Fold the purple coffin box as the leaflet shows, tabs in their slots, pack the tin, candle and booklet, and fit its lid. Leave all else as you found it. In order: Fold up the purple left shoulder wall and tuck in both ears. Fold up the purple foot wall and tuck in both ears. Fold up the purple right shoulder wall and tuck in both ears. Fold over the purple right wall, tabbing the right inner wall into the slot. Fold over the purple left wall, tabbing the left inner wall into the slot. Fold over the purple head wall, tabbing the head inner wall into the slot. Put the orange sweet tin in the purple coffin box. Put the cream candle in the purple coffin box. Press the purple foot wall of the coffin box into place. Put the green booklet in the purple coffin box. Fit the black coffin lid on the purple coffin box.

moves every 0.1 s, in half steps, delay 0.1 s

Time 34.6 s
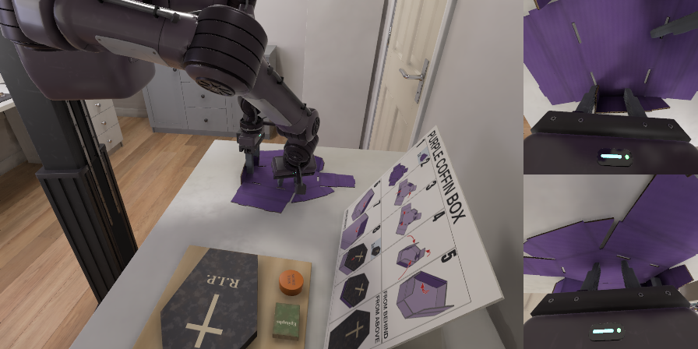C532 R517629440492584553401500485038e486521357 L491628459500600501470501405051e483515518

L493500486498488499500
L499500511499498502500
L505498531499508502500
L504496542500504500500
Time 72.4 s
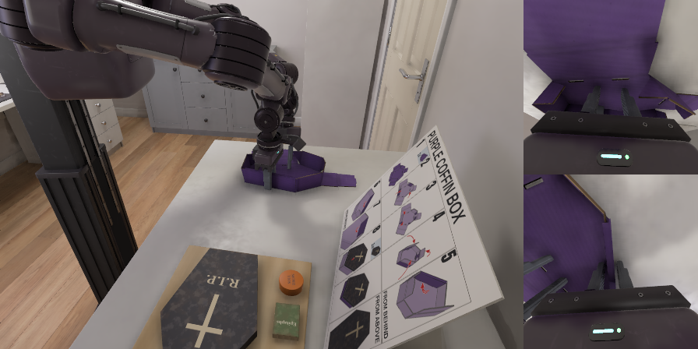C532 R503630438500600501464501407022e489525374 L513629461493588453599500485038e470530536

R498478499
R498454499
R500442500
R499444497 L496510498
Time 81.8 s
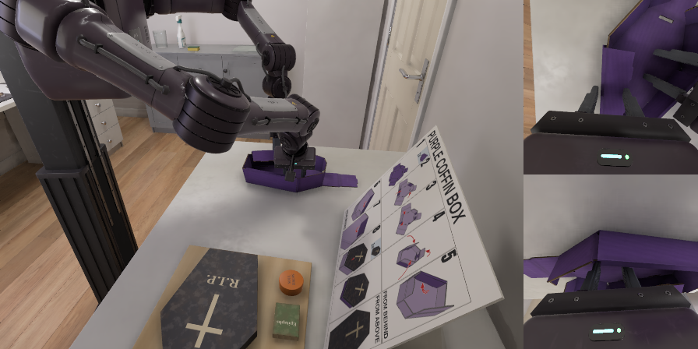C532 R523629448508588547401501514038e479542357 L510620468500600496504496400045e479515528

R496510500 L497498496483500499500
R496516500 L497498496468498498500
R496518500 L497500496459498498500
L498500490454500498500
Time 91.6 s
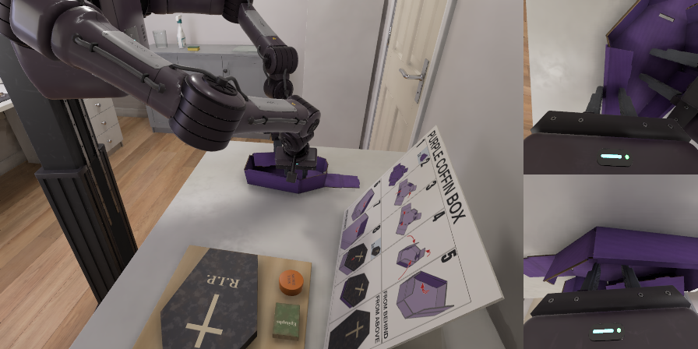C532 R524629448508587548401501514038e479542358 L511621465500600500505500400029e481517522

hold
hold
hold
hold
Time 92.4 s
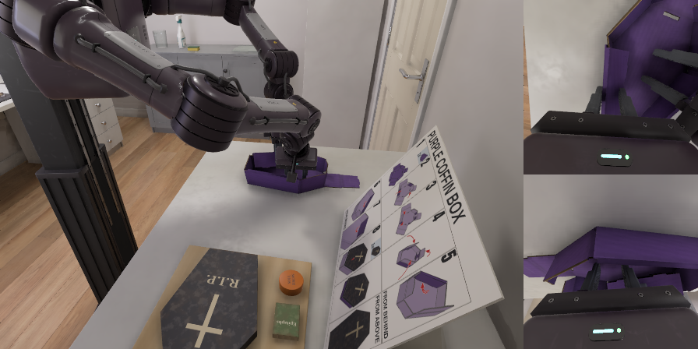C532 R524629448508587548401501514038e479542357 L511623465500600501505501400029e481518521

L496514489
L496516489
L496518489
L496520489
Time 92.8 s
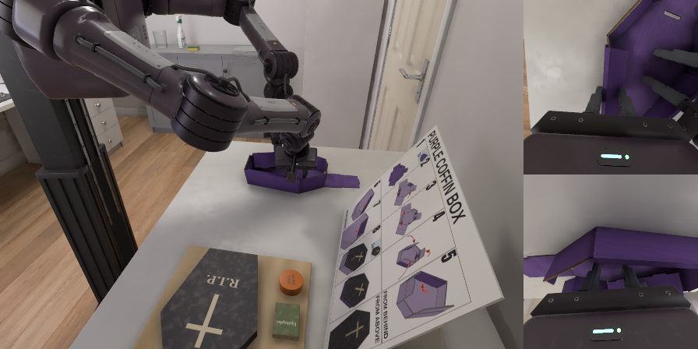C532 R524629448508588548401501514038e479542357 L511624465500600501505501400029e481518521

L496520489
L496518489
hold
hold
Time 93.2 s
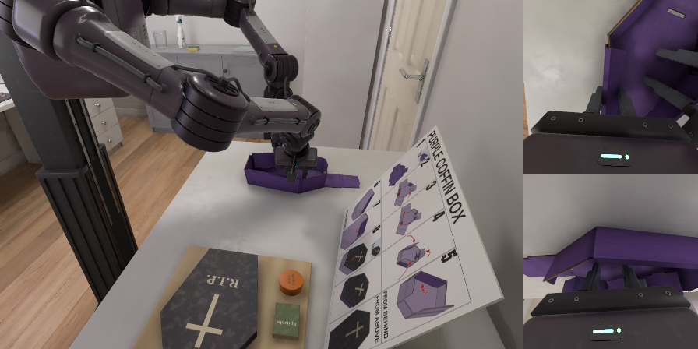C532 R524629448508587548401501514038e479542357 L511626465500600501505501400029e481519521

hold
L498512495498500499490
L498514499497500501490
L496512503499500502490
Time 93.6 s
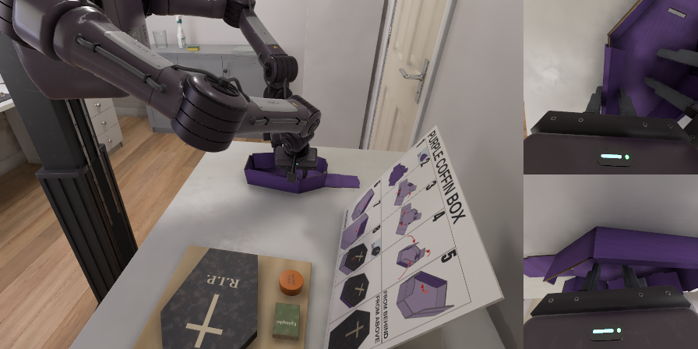C532 R524629448508587548401501514038e479542357 L510627465500600500505500400028e481520521

L497510505500500500500
L497510505503500499490
L497508505503500499490
L496508503502500501491
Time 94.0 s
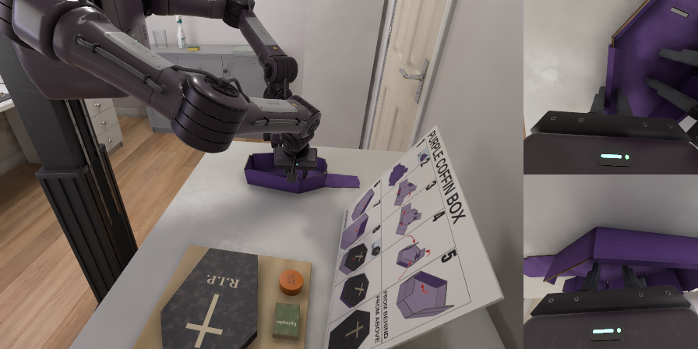C532 R524629448508587548401501514038e479542357 L510628466500600499505499400016e480520523

L498504499502500501492
L497502496502500501494
L497502496502500501495
L497502496502500501495
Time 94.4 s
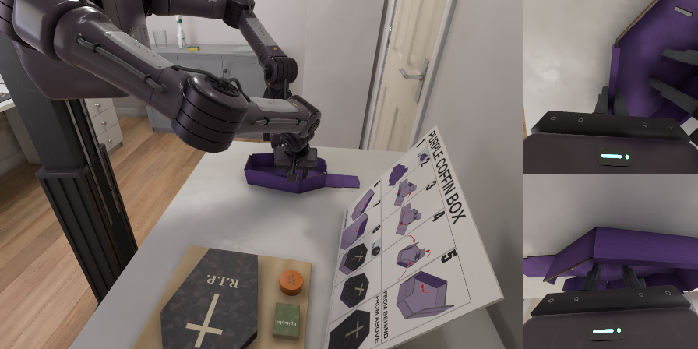C532 R524629448508587548401501514038e479542357 L510628467500600499505499400009e480520523

hold
hold
L497506496502500501505
L498508499
L498512499
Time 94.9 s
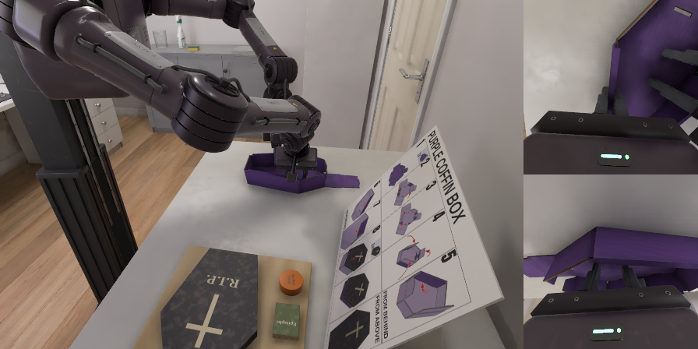C532 R524629448508587548401501514038e479542357 L510628467500600499505499400009e480520523

L498516499
L498518499
L498522499
L498522499
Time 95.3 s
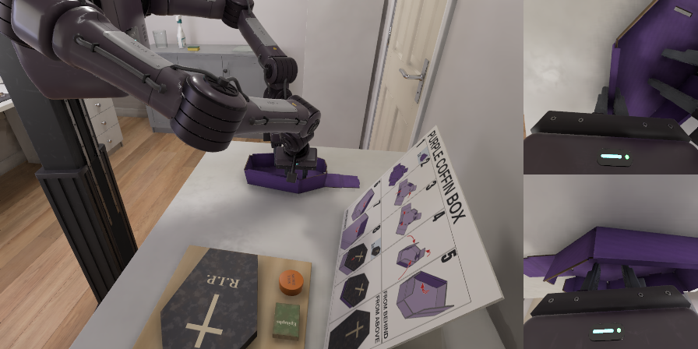C532 R524629448508587548401501514038e479542357 L510628467500600499505499400010e480520523

L496520498
L496520498
L496520498
hold
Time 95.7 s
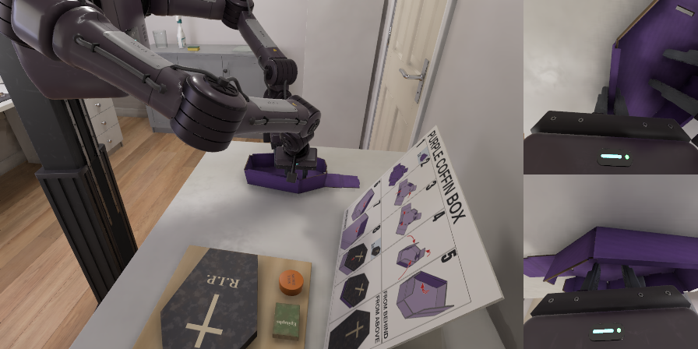C532 R524629448508587548401501514038e479542357 L510629467500600499505499400010e480521522

L496518498
hold
hold
L497516501
hold
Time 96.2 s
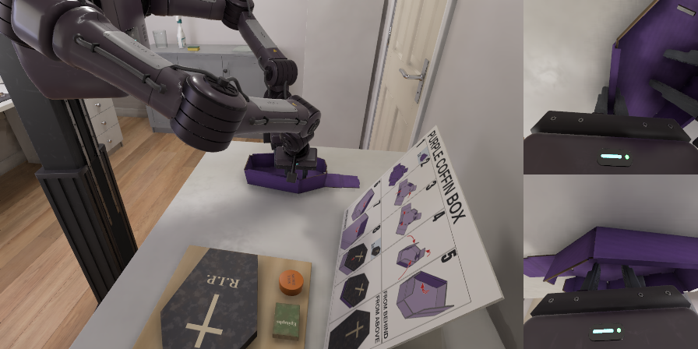C532 R524629448508587548401501514038e479542357 L511630467500600499505499400009e480521522

L496518503
L496520503
L496520503
hold
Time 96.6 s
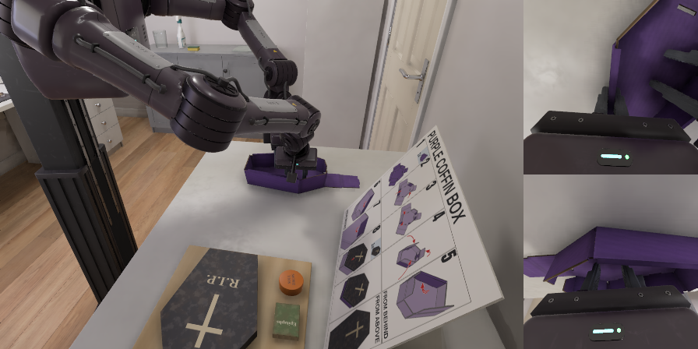C532 R524629448508587548401501514038e479542357 L511630467500600498505498400009e480521522

L496518503
hold
hold
R496506500 L497514501504500502507
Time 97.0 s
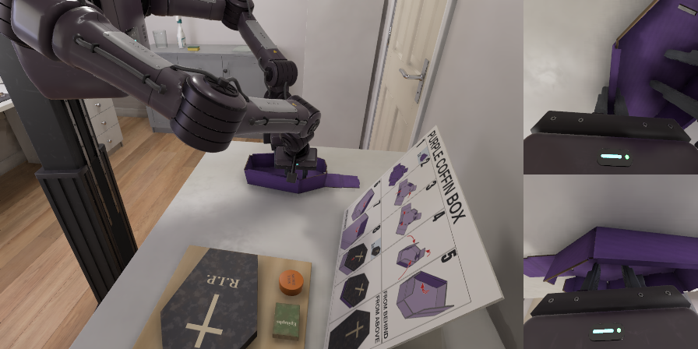C532 R524629448508587548401501514038e479542357 L511630467500600498505498400009e480521522

R496494500 L496512500
R496478500 L496508500
R498464499
R496474498 L496506500
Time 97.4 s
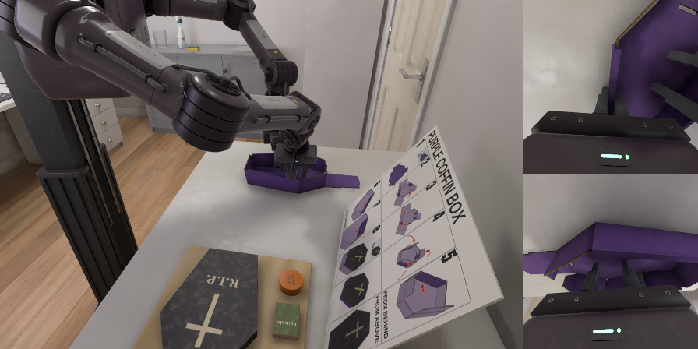C532 R524625448508588547401501514038e479540356 L511630467500600499505499400010e480521522

R498490499
hold
hold
hold
hold
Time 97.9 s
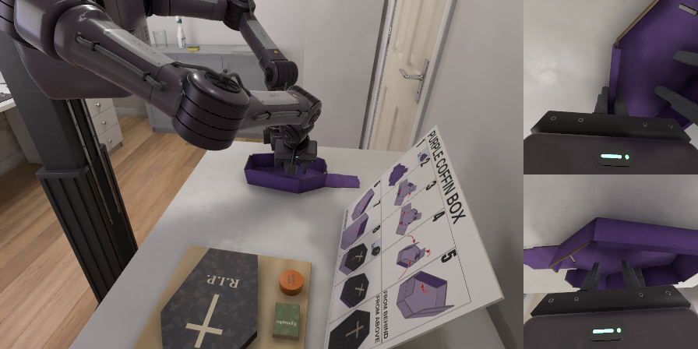C532 R524624448508588547401502514038e479540355 L511630467500600499505499400010e480521522

hold
hold
R496500500
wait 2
R498498499
hold
R496494498502502501462
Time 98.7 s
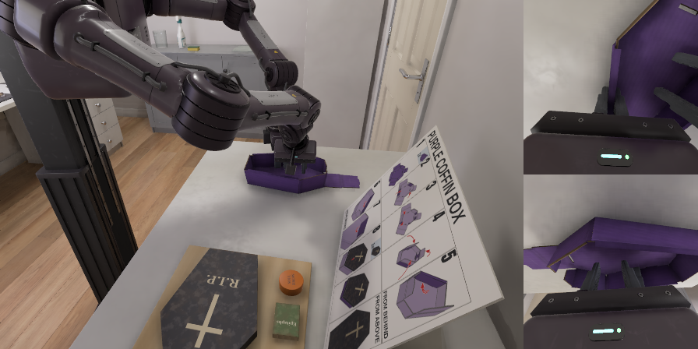C532 R523624449508588547401502514038e479540355 L511630467500600499505499400010e480521522

R484466492509514500500
R465440486517530497500
R443454491519554492500e445520421
R424482502521572488500e432542437
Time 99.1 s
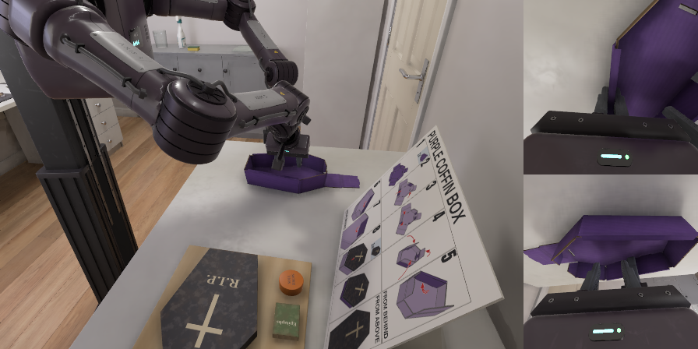C532 R518615447519583552405502531036e475540347 L511630467500600499505499400010e480521522

R418494514519580489500e439558474
R423496528515582492500e460562514
R436500552510578494500
R448504573504570497500
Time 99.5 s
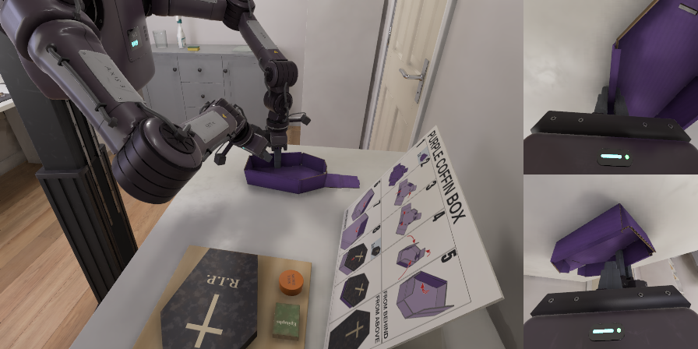C532 R501614451553575540439501580000e463551340 L510630466500600499505499400010e480521522

R467504575500544500500
R487502565500518500500
R502506538
R507512512
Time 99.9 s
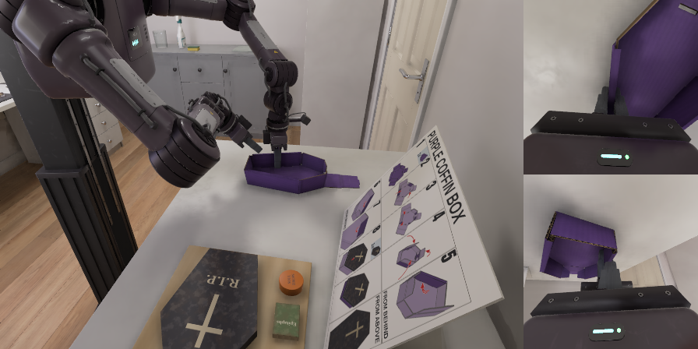C532 R497615467562574524464500593000e466561364 L510630466500600499505499400010e481521522

R506512501
R503510499500500500500
R501512498
R499516497
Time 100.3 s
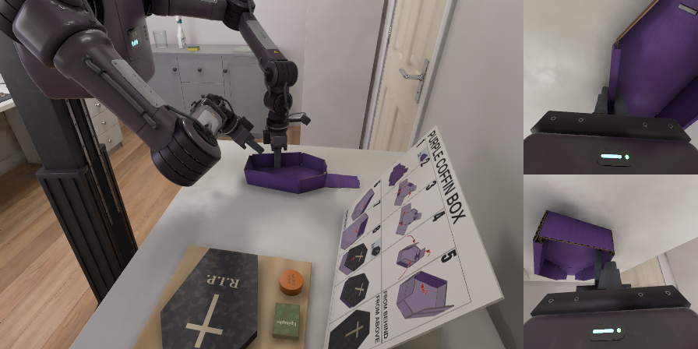C532 R498617467563574524464500593000e466561365 L510630466500600499505499400010e481521522

R499520497
R499522497
R500524496
hold
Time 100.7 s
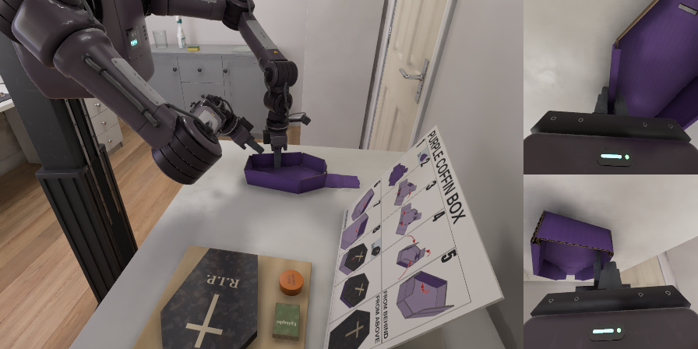C532 R498617468563573525464499593000e467561365 L510630466500600499505499400010e481521522

hold
hold
R502512492
R503502488
R504500486
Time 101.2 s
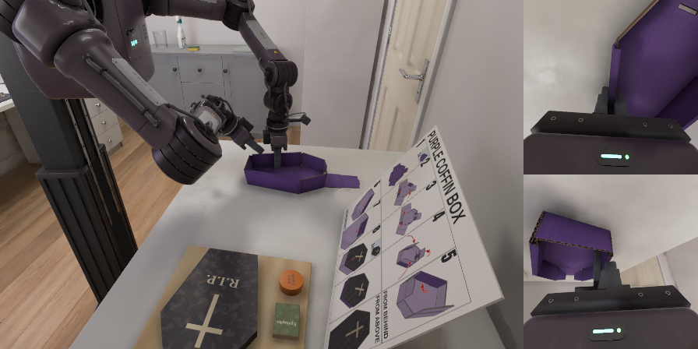C532 R498617468563574525463500593000e466561365 L510630466500600499505499400010e481521522

R503502484
R502508487
R499514493
R499518493
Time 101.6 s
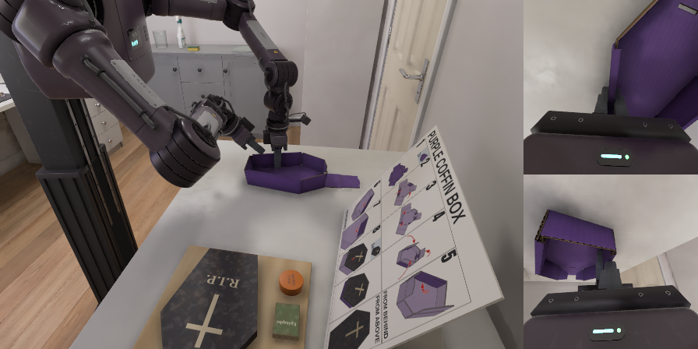C532 R499616466563574525464499593000e466561364 L510630466500600499505499400010e481521522

R499520493
R500524491
R500526491
hold
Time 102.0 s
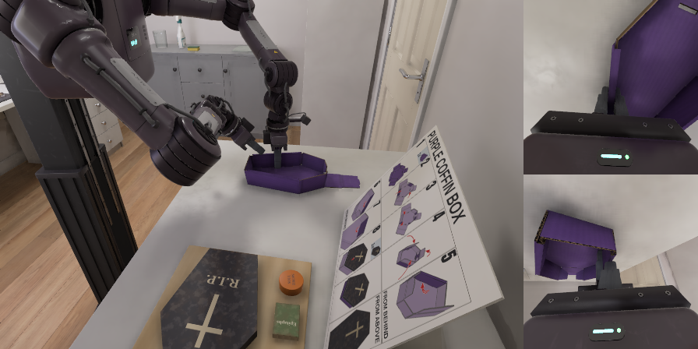C532 R499616466563573526464499593000e466560364 L510630466500600499505499400010e481521522

hold
L496504503503500499510
L496500503503500499513
hold
hold
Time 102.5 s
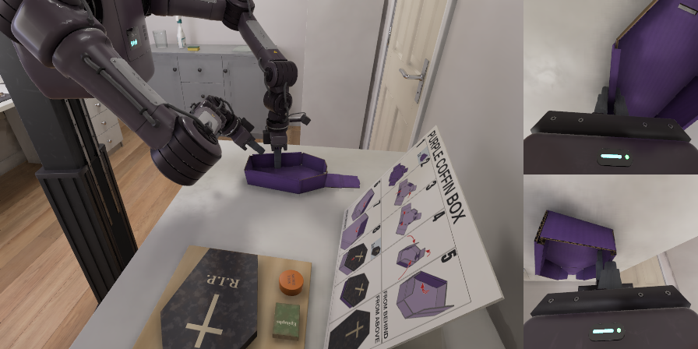C532 R499617466563573526464499593000e467560364 L510630467500600499505499400012e480521522

hold
hold
hold
R498516495
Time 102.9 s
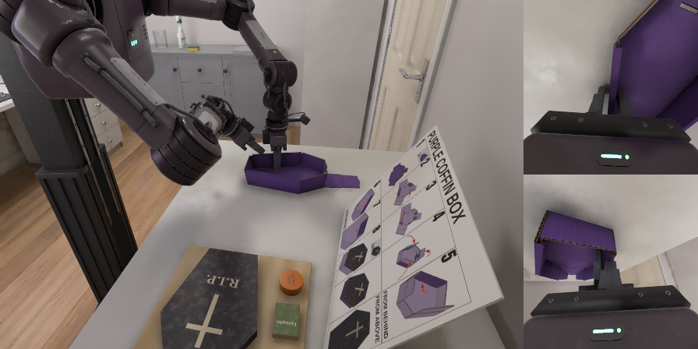C532 R499617466563573525464499593000e467560364 L510630467500600500505500400022e481521522

R495506496
R488496492
R484486483497498501500
R494482453499484502500
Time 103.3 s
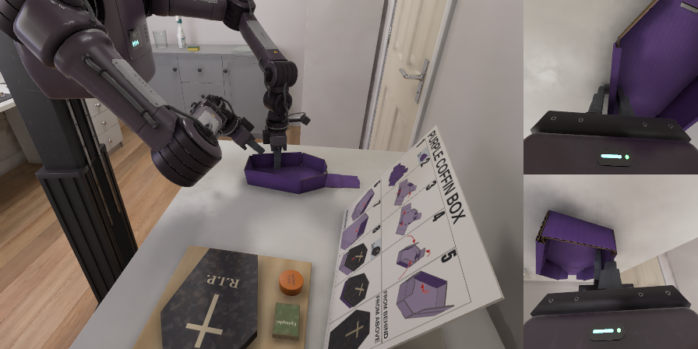C532 R497616465563574524464500593000e466561362 L510630467500600500505500400023e481521522

R511488426498468504500e465484395
R531494426496454505500e457484400
R544496444492442507500e469482430
R547500456486434511500e505468465
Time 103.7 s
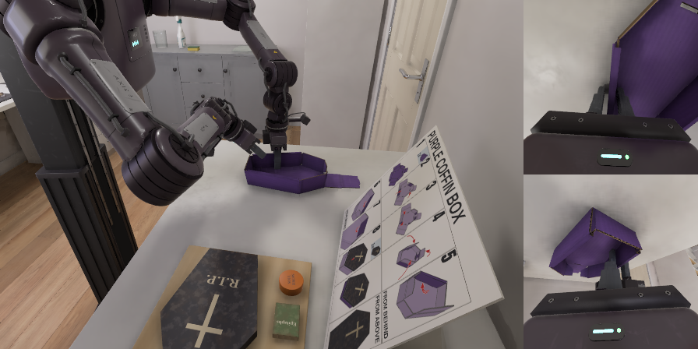C532 R502613452552576538439501579000e458557342 L510630466500600500505500400023e481521522

R555502473480430515500e550458511
R557500487474432517500e573456546 Le503496493
R545496495477446516500
R529496496486464511500
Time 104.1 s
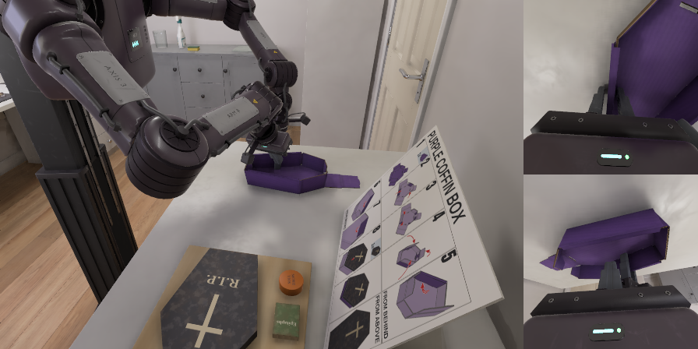C532 R512614446525586545410502544000e467550345 L510630466500600500505500400023e481521522

R511496496493484506500
R501496498
hold
hold
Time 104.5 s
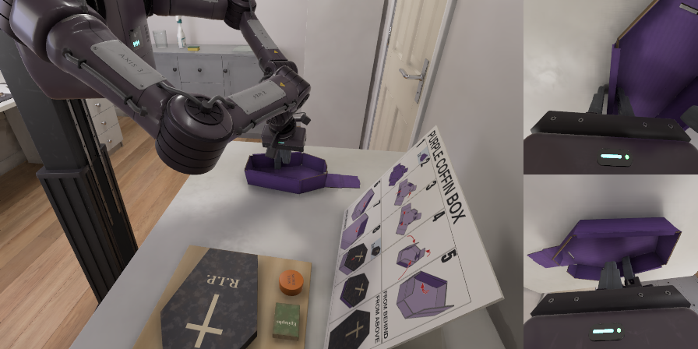C532 R516613445513590542404500529000e473546350 L510630467500600500505500400023e481520522

hold
R509502458492510503500 L497500501500500500478
R518504411485522508500
R521504390481526511500 L498500499
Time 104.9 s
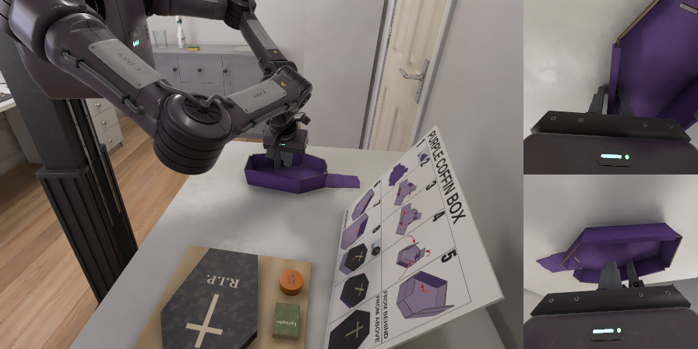C532 R518614439513592538406499534000e473546349 L510630467500600500505500400023e481520522

R520504388481528513500
R522502389481528513500e501472474
R520502388479528512500e509454476 L495502502
R520502388479528512500e515442478 L476502495502508501500
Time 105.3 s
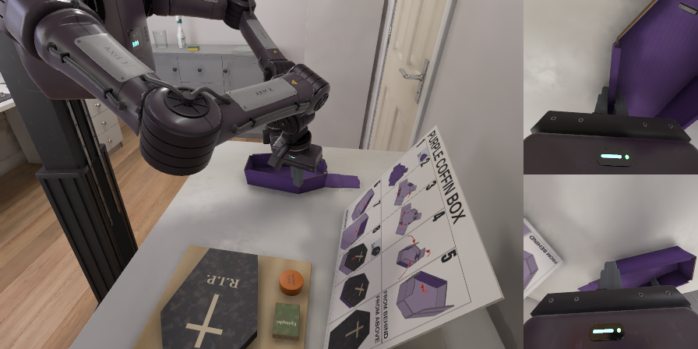C532 R523615411510598519417497556000e472538340 L510630466500600499505499400009e481520522

R519502390481526513500e517440484 L455502488502518501500
R518502396481524511500e517446492 L439500475502530501500
R515500408482522509500e514456498 L435500465503540499500
R511500430488518507500e514468504 L449502454503544499500
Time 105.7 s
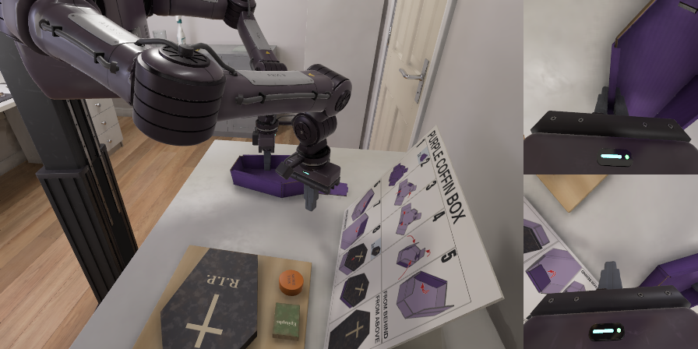C532 R527615388503600504430499571000e474526336 L499630461500600499485499401009e481520521

R507502452491512505500 L468502447502546501500
R502518477495506502500 L483500443503548499500
R498534495 L491500445503546499500
R497534501 L495502454503538499500
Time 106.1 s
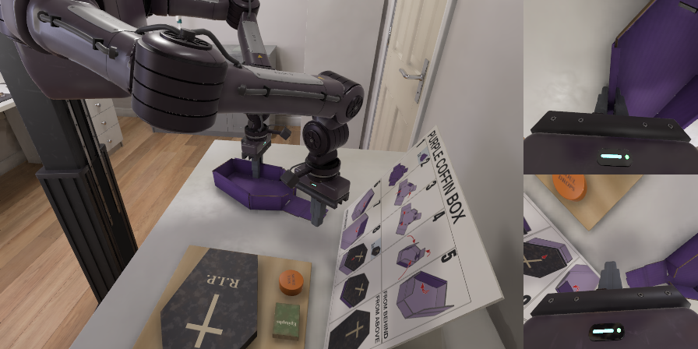C532 R528620381500600500434500575000e475525336 L494630449499600499451499413009e485520511

R497524501 L496502467503528499500
R499514502 L497504483503516499500
R498508504500500500500 L497508496
hold
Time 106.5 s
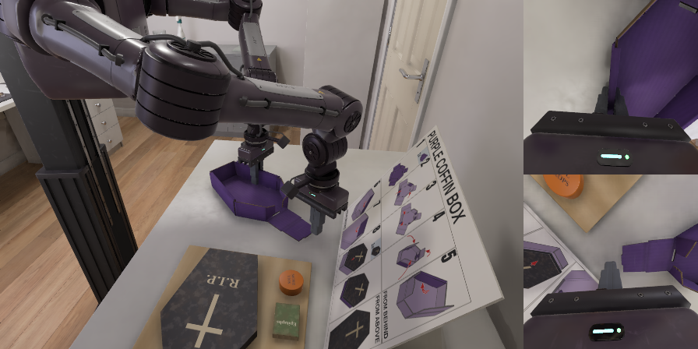C532 R528624381500600500434500575000e475527338 L494630444499600499440499420009e486520505

hold
R497500501
hold
hold
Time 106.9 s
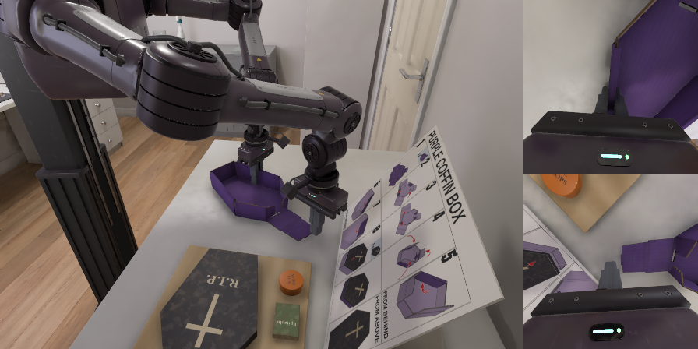C532 R528624381500600500434500575000e475527338 L494630444499600499440499420009e486520505

hold
hold
hold
R499496502
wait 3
R497518505
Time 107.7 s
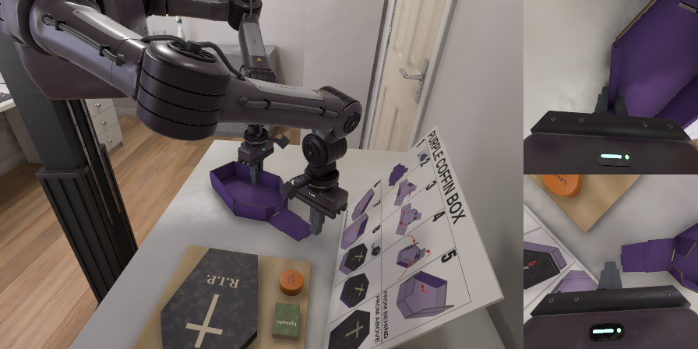C532 R528624381500600500434500575000e475527338 L494630444499600499440499420009e486520505

R498534510499498502500
R495532511
R493522510
R489512508
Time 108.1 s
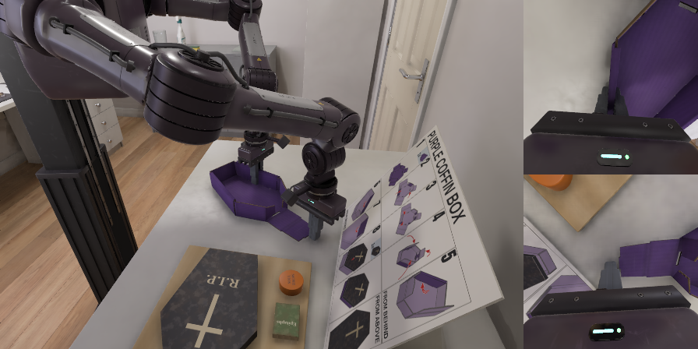C532 R528631383499600500433500575000e476531341 L494630444499600499440499420009e486520505

R489502510
R489500508
R492498507
R492488507
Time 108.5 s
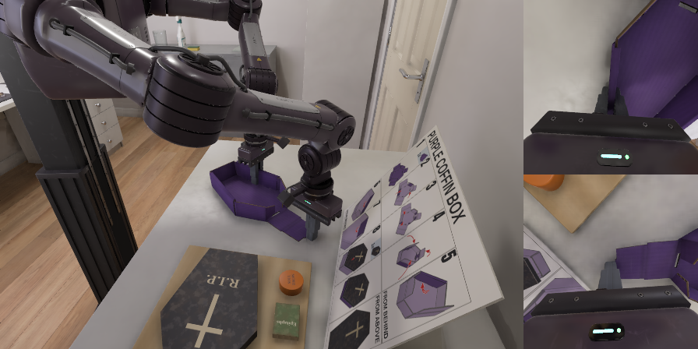C532 R527631384500600499434501575000e475531341 L494630444499600499440499420009e486520505

R491474509
R490462513
R486454516
R481450522e503474493
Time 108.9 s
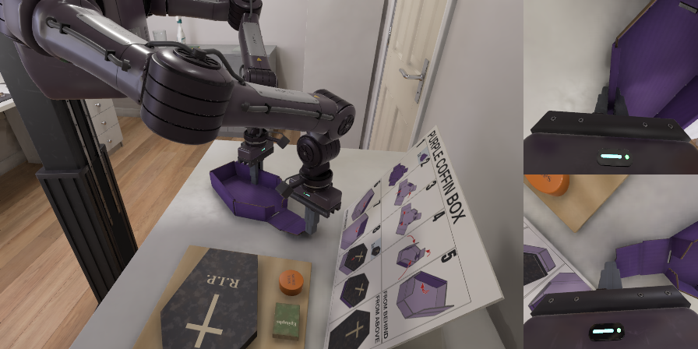C532 R525624385500600499434501575000e475528339 L494630444499600499440499420009e486520506

R478448527e506470496
R475452530e511460501
R476460528e509460500
R495486506e507476503
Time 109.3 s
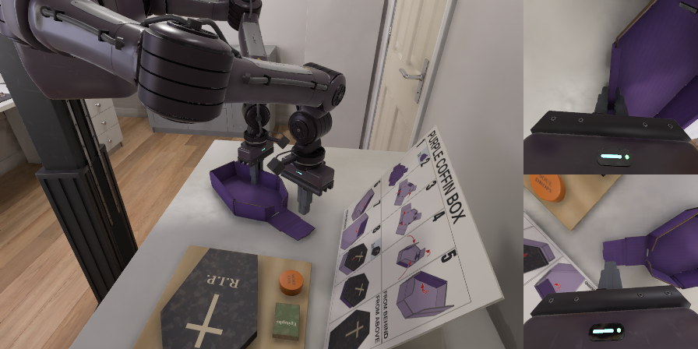C532 R521614391500600500433500574000e477520338 L494630444499600499440499420009e486520505

R513514482500500500500e503498504
R524524472
R524526472
R519546478
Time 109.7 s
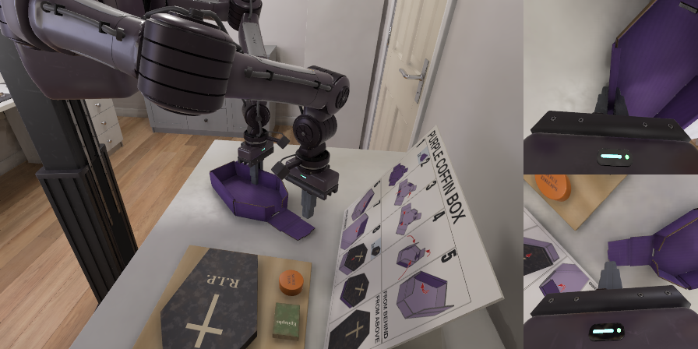C532 R525618386500600500433500575000e477521338 L494630444499600499440499420009e486520505

R512564484
R505556494
R499534502
R492508507
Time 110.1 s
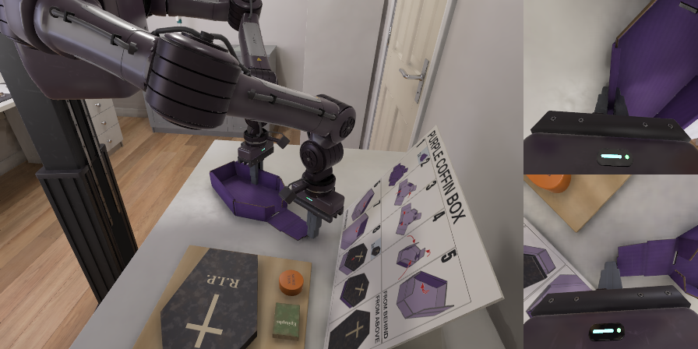C532 R527629384500600500433500575000e477525341 L494630444499600499440499420009e486520505

R488490512 L498508504502500496500
R486468516
R481452522
R475448530 L499508502
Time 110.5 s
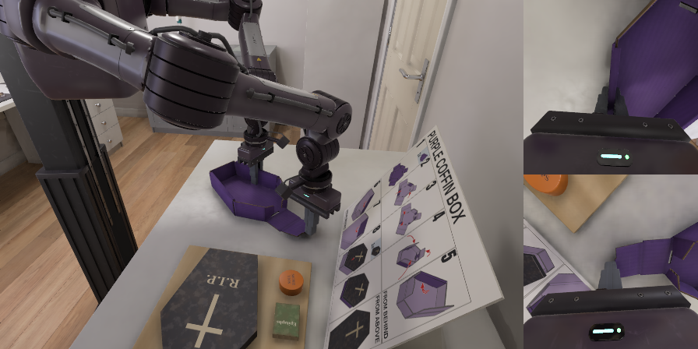C532 R525624386501600499434501575000e477524339 L494630444499600499440499420009e486520506

R471454533502500501540
R469460536502500501540e503484499
R468464536502500501540e505482503
R469468534502500501540e508480506
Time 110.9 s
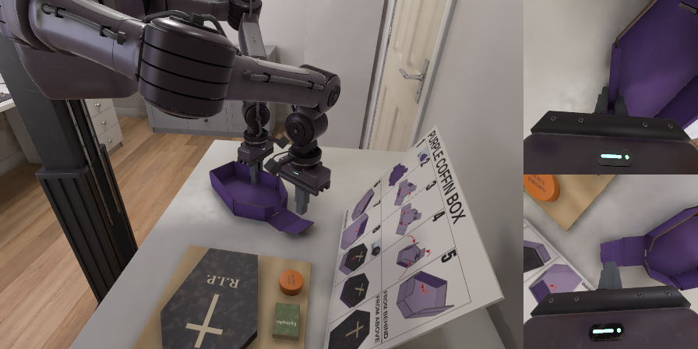C532 R519615393500600499433501575000e477520338 L494630444499600499440499420009e486520505

R469474532500500500540e509480509
R472482531500500500540e511486514
R474492527501500503527
R476500526505500504500
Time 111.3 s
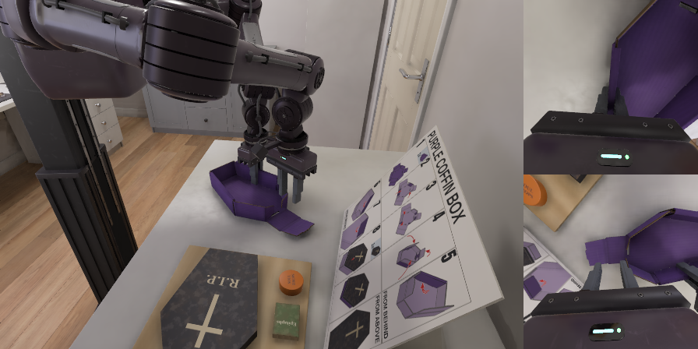C532 R513611399500600500434500575046e479517340 L494630444499600499440499420009e486520505

R475508524509500509500
R475518524512500512500
R479528521516500514500
R483532518517500515500
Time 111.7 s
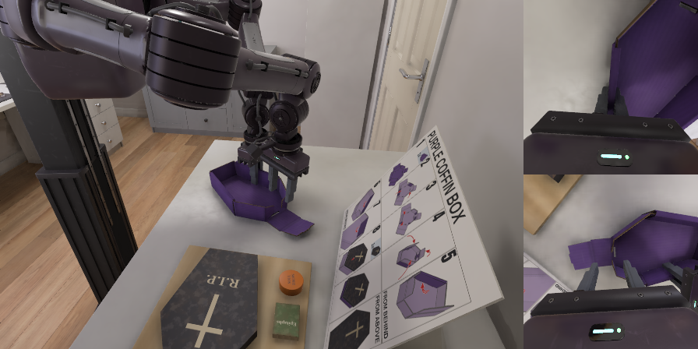C532 R508615405492599509434488574046e478521340 L494630444499600499440499420009e486520505

R487532514515500511500
R492528507502500501500
R498522499488500488500
R502520496478500481500
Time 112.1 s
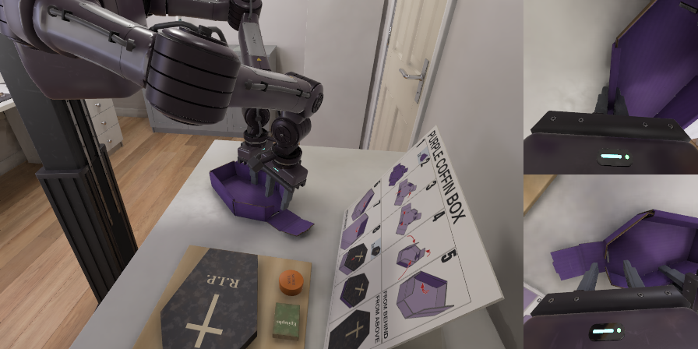C532 R507622406491599510434486574046e478524341 L494630444499600499440499420009e486520505

R504518495478500481500
R504510497486500487500
hold
hold
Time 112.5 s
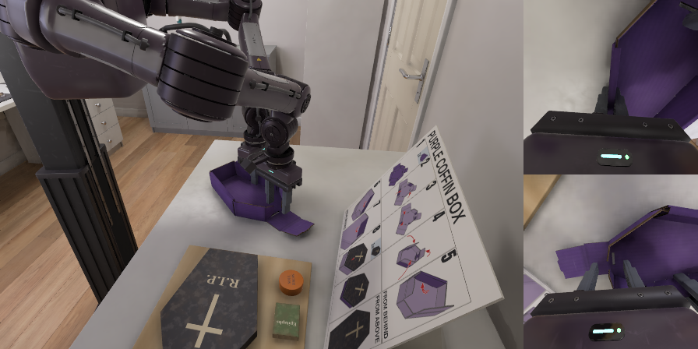C532 R508624405500600500434500575046e480525345 L494630444499600499440499420009e486520505

hold
R497482501
R497464501500500500460
R500460500500500500460e504478497
